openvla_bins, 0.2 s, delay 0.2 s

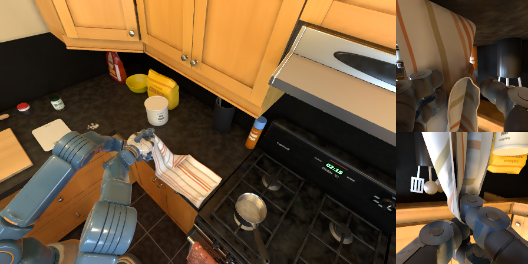R -212 9 856, 40 -56 73, -91 -36 22, 0, tips 0 4 111, 23 1 115, -22 -8 110. L -241 93 1006, 92 16 37, -13 -74 66, 41, tips 0 32 116, 15 -31 117, -15 -31 118. Camera 1870, 8 -67 -74

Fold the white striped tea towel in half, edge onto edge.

128 128 128 128 128 128 0 128 128 128 128 128 128 128 128 128 128 127 129 128 128 128 58 128 126 128 128 130 128 128 131 128
